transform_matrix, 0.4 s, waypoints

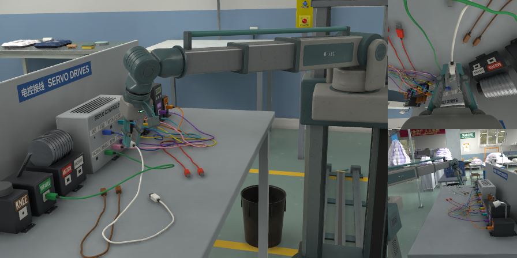R 594 -574 138, -22 -29 -93, 80 -60 0, 14. Base. Camera 1701 -56 537, -91 -28 -30, -28 96 -4
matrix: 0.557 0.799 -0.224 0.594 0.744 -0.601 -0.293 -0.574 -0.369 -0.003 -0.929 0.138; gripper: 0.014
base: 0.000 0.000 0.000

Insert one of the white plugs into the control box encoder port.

matrix: 0.262 0.959 -0.106 0.539 0.890 -0.283 -0.357 -0.622 -0.373 0.000 -0.928 0.134; gripper: 0.000
